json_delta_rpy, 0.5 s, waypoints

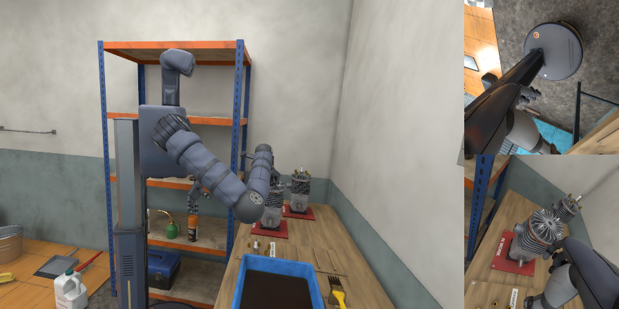R 474 -33 260, 0 1 -100, 64 77 1, 48, tips 16 1 124, 15 84 119, 6 43 74, -10 40 66, -21 39 60. L 198 149 119, 26 -88 -40, 57 -20 80, 96, tips 15 12 123, 21 -106 124, 4 -106 125, -13 -107 122, -28 -104 102. Base. Camera 116 -969 602, 20 96 -18, 98 -19 5

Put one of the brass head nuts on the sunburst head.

{"right": {"position": {"x": -19.6, "y": -26.7, "z": -109.2}, "rotation": {"roll": -0.5, "pitch": 0.2, "yaw": 12.5}, "grip": 0.19, "thumb": {"thumb_x": 1.4, "thumb_y": 23.8, "thumb_z": -17.6}, "index": {"index_x": 2.4, "index_y": -16.1, "index_z": -10.8}, "middle": {"middle_x": 0.0, "middle_y": 0.0, "middle_z": -0.1}, "ring": {"ring_x": -0.1, "ring_y": 0.0, "ring_z": 0.0}, "little": {"little_x": 0.4, "little_y": -0.1, "little_z": -0.1}}, "left": {"position": {"x": 0.2, "y": 0.2, "z": -0.1}}}
